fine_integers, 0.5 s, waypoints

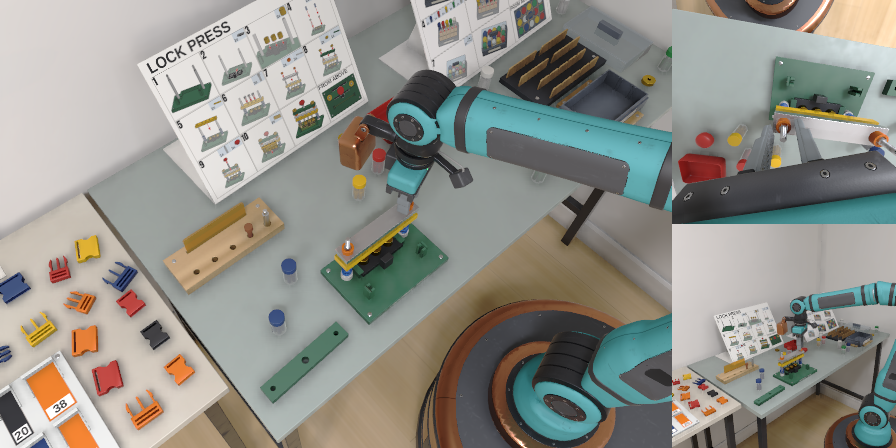R 469 -37 128, -1 0 -100, -1 100 0, 30. Camera 304 525 949, 26 -47 -84, -88 -48 0
46910,-3651,12827,224,-31337,43,2969

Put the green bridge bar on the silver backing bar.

47642,3104,17635,223,-31346,42,2969
